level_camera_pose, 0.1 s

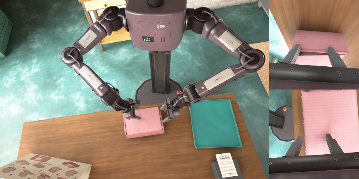R -120 1109 436, 41 91 8, 12 3 -99, 60. L 33 1127 423, -51 86 -6, 10 -1 -100, 70. Base. Camera 1207, -11 88 47, 99 12 0
R470777359541591508512503401060 L508782356449586494510499400070 B500500500

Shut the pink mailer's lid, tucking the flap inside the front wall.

R470779359540590520517515403060 L508783356450586495510500400070
